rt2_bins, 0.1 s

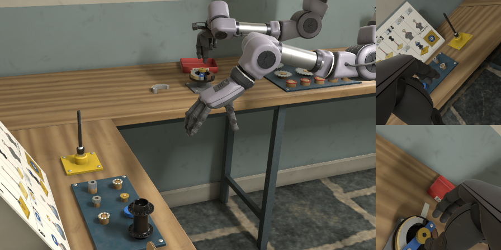R 497 -299 905, 0 0 -100, 10 -99 0, 34, tips 15 22 125, 23 71 126, 5 72 125, -11 40 66, -27 38 60. L 592 425 960, 0 0 -100, -100 0 0, 96, tips 15 12 123, 26 -105 124, 5 -106 125, -16 -106 122, -40 -102 103. Base. Camera 836 1590 1524, -14 -89 -43, -99 13 5

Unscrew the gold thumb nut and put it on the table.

0 127 128 127 128 128 95 164 128 128 128 128 128 128 128 128 128 128 128 128 128 128 128 128 128 128 128 128 128 0 128 128 128 128 128 128 128 128 128 128 128 128 128 128 128 128 128 128
